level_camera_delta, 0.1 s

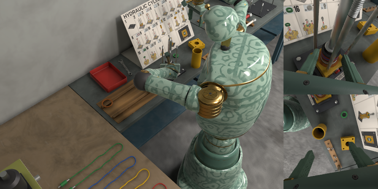R 277 973 1476, -1 100 0, -55 0 84, 80. L 123 1178 1336, 3 50 87, 100 0 -3, 52. Base. Camera 1271, -3 73 68, 100 4 0

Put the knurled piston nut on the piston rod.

R500500500500500500500 L491495456500500500512 B500500500
